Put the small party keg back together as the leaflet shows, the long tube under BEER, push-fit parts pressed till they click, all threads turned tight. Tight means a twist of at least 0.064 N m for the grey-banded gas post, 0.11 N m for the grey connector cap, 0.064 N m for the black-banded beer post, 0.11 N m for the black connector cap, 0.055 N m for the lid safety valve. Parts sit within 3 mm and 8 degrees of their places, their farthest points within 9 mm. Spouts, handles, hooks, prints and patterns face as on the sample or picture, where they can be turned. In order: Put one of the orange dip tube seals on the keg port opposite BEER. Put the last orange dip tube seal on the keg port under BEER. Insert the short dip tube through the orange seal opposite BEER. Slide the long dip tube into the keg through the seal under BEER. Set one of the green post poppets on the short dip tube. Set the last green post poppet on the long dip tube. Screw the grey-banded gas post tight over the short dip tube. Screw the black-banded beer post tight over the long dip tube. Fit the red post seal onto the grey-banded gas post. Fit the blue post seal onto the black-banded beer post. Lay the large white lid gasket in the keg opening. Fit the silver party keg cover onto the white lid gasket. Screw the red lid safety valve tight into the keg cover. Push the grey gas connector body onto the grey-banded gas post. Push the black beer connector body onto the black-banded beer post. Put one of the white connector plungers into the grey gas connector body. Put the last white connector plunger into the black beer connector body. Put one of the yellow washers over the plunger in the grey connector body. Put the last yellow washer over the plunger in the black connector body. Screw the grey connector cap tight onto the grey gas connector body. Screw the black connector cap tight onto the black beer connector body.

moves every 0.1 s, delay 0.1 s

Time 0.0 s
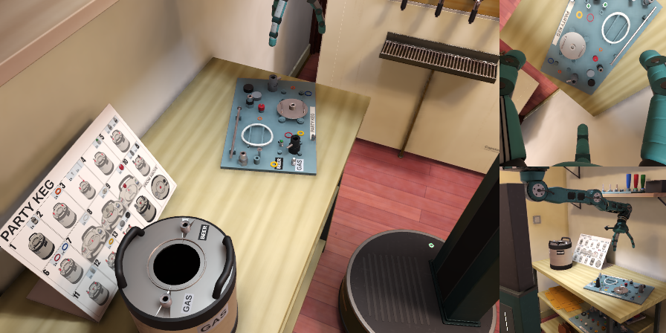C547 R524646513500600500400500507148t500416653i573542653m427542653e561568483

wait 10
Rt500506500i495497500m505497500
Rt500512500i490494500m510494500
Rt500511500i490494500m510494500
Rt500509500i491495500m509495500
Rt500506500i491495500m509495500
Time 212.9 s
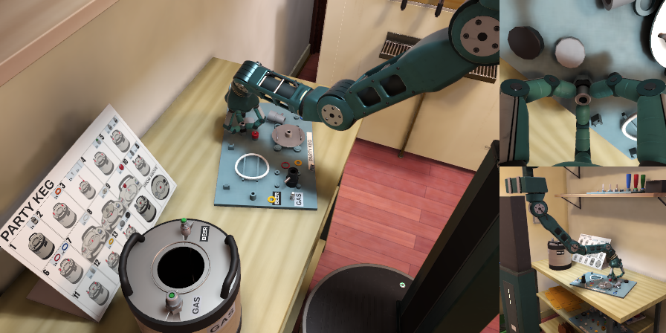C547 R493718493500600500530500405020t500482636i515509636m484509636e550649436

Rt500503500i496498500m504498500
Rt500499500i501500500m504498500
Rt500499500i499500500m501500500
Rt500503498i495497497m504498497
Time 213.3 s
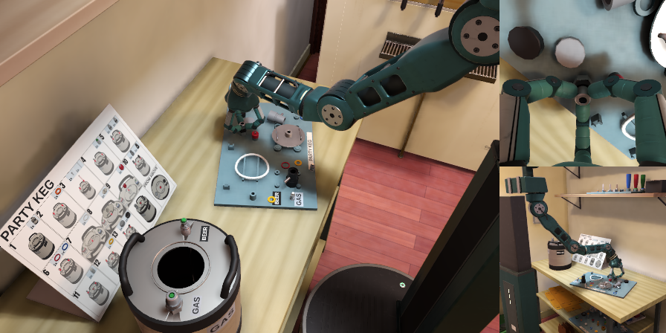C547 R493718493500600500530500405016t500483636i514508637m487508637e550649436

Rt500507496i490494494m507496494
Ri492495495
Ri492495494m508495494
hold
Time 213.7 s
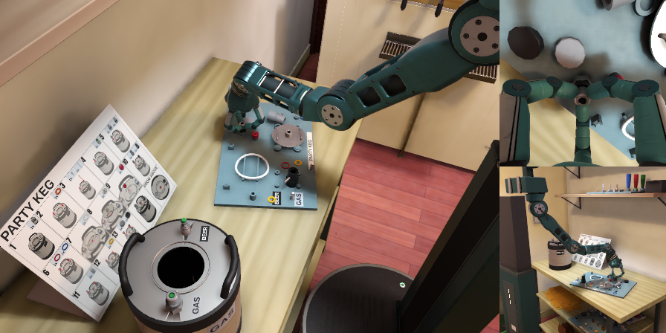C547 R493718493500600500530500405013t500484636i513507636m487507636e550649436

hold
R497488497500498500500
R492477491500496500500
R483472478500493500500
R475473466500489500500
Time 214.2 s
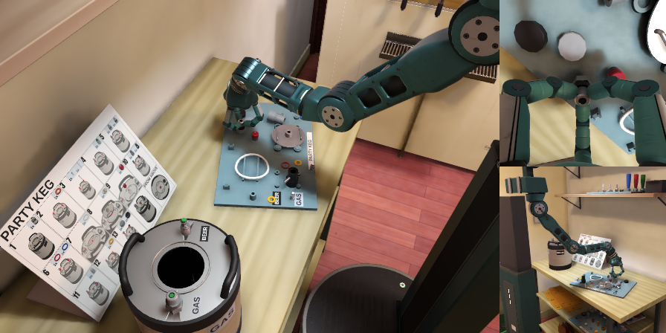C547 R491712491500600500534500406013t500484636i513507636m487507636e549650434

R469471456500486500500t500506496i490495493m509495494
R468471452500484500500t500507495i489494492m510494493
R470471449500484500500t500508495i488494491m511493492
R473471448500484500500
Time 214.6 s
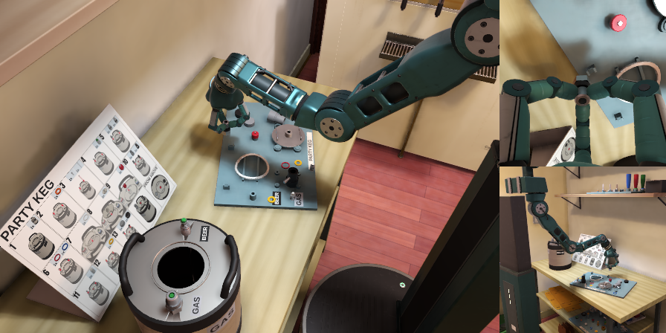C547 R479700473499600501552501415013t500485635i513507636m487507636e546651426

R475471447500484500500
R477471446499483500500i488494491
R479471445499483500500
R482471445499484499500
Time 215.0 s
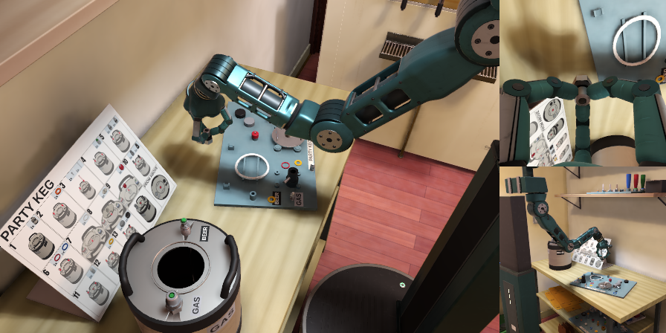C547 R469689451499600501570501429013t500485635i513507636m487507636e542650418

R485471443500484499500
R487471443500484500500
R490471442499484500500
R493471442499484500500
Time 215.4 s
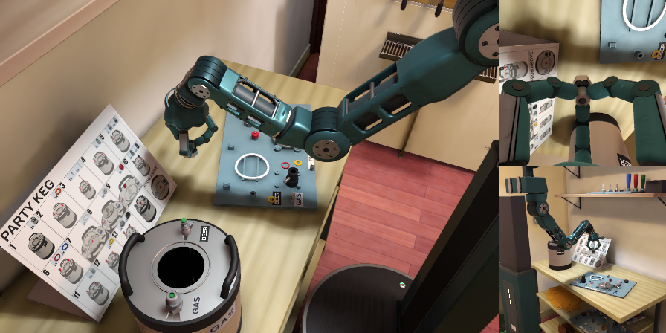C547 R463677428499600501585501447013t500485635i513507636m487507636e537648409

R496471442499483500500
R498472442500483500500
R500471442500484500500
R504471441500484499500
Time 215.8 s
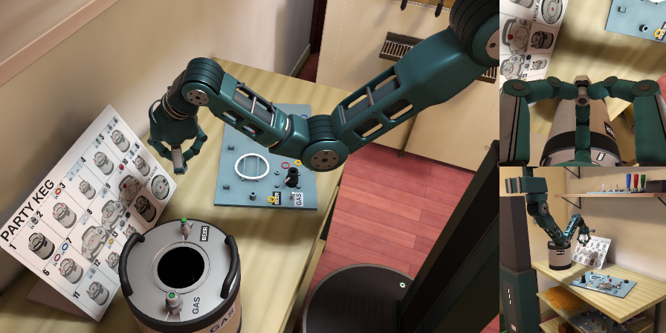C547 R462665404499600501595501468013t500485635i513507636m487507636e533645399

R507471442499483499500
R509472443499483499500i487494491
R510473446499485500500i487494491
R511477451500486500500i487494491
